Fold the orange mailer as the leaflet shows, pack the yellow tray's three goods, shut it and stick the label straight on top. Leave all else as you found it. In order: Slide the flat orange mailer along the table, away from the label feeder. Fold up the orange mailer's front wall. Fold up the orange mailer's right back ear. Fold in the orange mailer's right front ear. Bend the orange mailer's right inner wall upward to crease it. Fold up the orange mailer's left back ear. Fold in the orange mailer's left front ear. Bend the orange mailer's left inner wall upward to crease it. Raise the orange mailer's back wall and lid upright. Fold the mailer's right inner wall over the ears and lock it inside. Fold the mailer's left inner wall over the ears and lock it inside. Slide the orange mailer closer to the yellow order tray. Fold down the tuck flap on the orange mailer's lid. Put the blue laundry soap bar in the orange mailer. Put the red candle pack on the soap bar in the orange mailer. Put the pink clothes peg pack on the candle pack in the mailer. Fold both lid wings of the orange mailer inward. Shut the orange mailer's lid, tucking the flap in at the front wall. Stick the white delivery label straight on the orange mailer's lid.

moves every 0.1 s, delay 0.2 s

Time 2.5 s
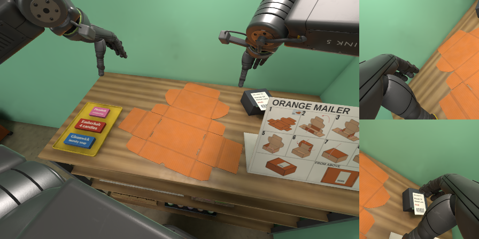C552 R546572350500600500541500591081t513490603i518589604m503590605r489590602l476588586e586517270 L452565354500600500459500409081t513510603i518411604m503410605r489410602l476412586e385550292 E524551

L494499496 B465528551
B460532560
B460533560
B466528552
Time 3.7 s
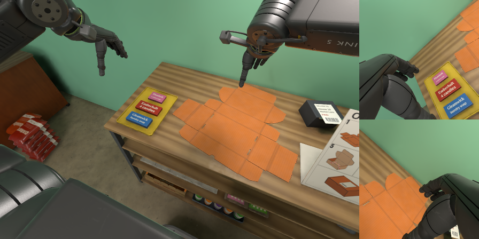C552 R546572350500600500541501591081t513490603i518589604m503590605r489590602l476588586e585517270 L451565354500600500459499409081t513510603i518411604m503410605r489410602l476412586e384550291 E524551

hold
hold
hold
hold
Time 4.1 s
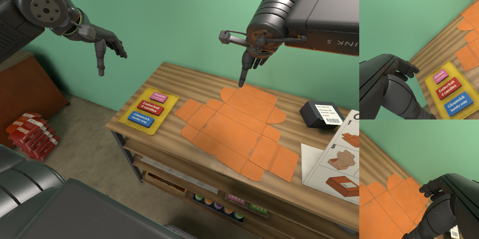C552 R547572350500600500541500591081t513490603i518589604m503590605r489590602l476588586e586517270 L452565354500600500459500409081t513510603i518411604m503410605r489410602l476412586e385549292 E524551

hold
hold
E498500
E481499
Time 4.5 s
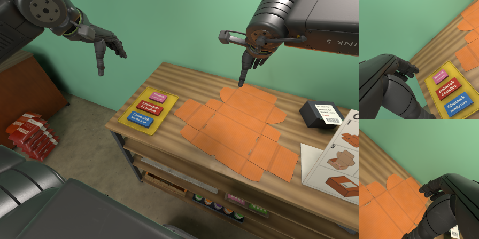C552 R546571350500600500541500591081t513490603i518589604m503590605r489590602l476588586e586517270 L452565354500600500459500409081t513510603i518411604m503410605r489410602l476412586e385550292 E524551

E453497
E423495
E406494
E411494
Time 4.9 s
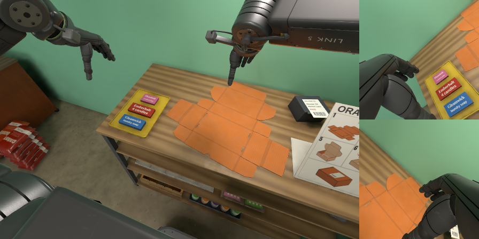C551 R528572356500600500527500596081t513490603i518589604m503590605r489590602l476588586e579517282 L434565346500600500473500404081t513510603i518411604m503410605r489410602l476412586e377550274 E516551

E437496
hold
hold
hold
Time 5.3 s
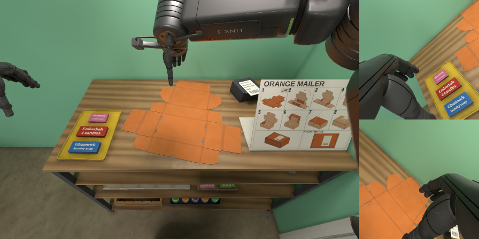C550 R489572358500600500497500600081t513490603i518589604m503590605r489590602l476588586e559517304 L402566320500600500503500400081t513510603i518411604m503410605r489410602l476412586e370550235 E498549

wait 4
Rm500497500
Ri498500500m500480498r500487501l500496502
Ri496500500m501457483r500463494l502476506
Ri496500500m502453463r502447471l505451493
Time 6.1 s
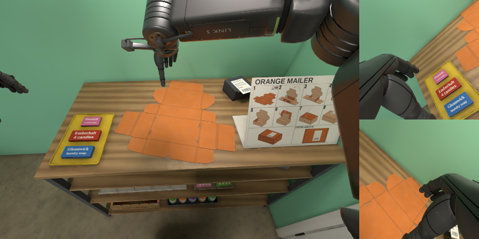C550 R487572358500600500495500600081t513490603i518589604m503588605r489590602l476588586e558517305 L401566319500600500505500400081t513510603i518411604m503410605r489410602l476412586e370550233 E497549

Ri497500500m501470463r502459456l506450469
Rm501489477r502482463l504471462
Rr501497483l501493471
Rm500499495l500500490
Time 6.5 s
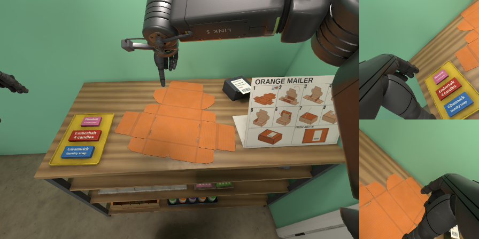C550 R487572358500600500495500600061t513490603i513589604m505538569r491534568l482534570e558517305 L401566319500600500505500400081t513510603i518411604m503410605r489410602l476412586e370550233 E497549

Rr500500496l500500496
Rl500500498 Lm500503500
Rr500500498 Li498500500m500520498r500513501l500504502
Rr500500499 Li496500500m501543483r500537494l502524506
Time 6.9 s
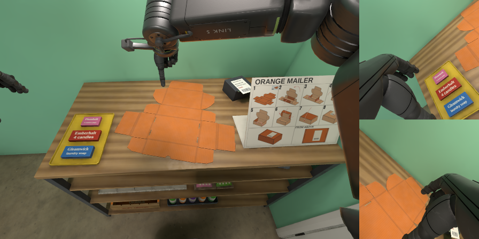C550 R487572358500600500495500600061t513489603i513589604m505537563r492534557l482532552e558517305 L401566319500600500505500400081t513510603i518411604m503411605r489410602l476412586e370550233 E497549

Li496500500m502547463r502553471l505549493
Li497500500m501530463r502541456l506550469
Lm501511477l504529462
Ll501507471
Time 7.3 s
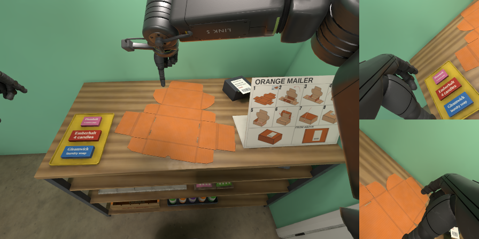C550 R487572358500600500495500600061t513489603i513589604m505537562r492534556l482532550e558517305 L401566319500600500505500400062t513510603i514411604m505461573r491463576l481460580e370550233 E497549

Lm500501495r500500496l500500490
Lr500500498l500500496
R500501498499501502500 Lr500500498l501500498
R496506495495503508500
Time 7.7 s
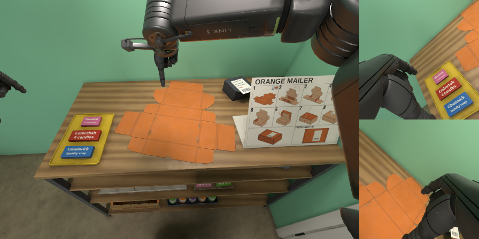C550 R487572358500600500495500600061t513489603i513589604m505537562r492534556l482532550e558517305 L401566319500600500505500400061t513511603i513411604m505463564r491466559l482468552e370550233 E497549

R489512489488507518500e506511505 Lr500500498
R481518483479513530500e511518507
R473520478469521542500e517525508
R467516476459530553500e522534509
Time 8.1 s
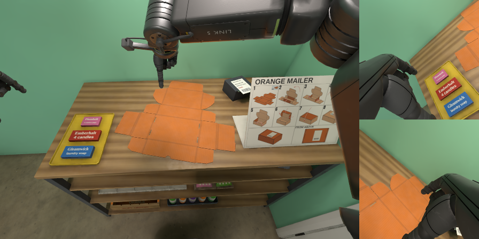C550 R484575356489599493499507600061t513489603i513589604m505537562r492534556l482532550e560520306 L401566319500600500505500400061t513511603i513411604m505463562r491467557l483468550e370550233 E497549

R465506479448541563500e528542509
R469493490436552570500e533549507
R482481509423562574500e537557504
R503476534412570577500e541561498
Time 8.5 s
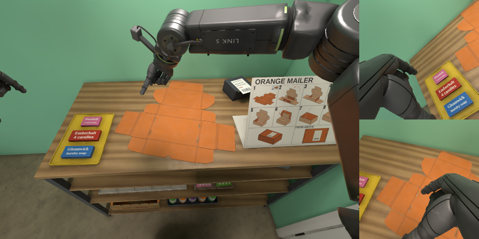C550 R471578348431565468513555583061t513489603i513589604m505537562r492534556l482532550e568531309 L401566319500600500505500400061t513511603i513411604m505463562r491467556l483468550e370550233 E497549

R533483561402576578500e543565492
R567503582394580579500e543565486
R602534590390583580500
R630571582390585581500
